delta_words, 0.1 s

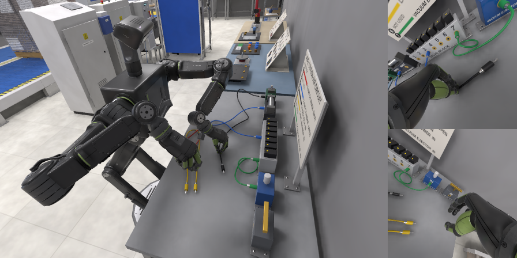R -59 503 462, 0 100 0, 93 0 -37, 24, tips 16 27 124, 24 66 125, 6 66 125, -10 40 66, -21 39 59. L 77 732 753, 1 100 0, -100 1 3, 0, tips 16 -39 126, 24 -48 125, 8 -51 127, -10 -43 56, -22 -42 51. Base. Camera 749, -5 61 79, 100 8 0

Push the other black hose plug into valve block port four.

R right 0 close 1t500500500i500500500m501501500r500500500l500500500 L right 0 tipaway 0 open 1t500481493i498507497m498510495r499500500l501501500 B500500500
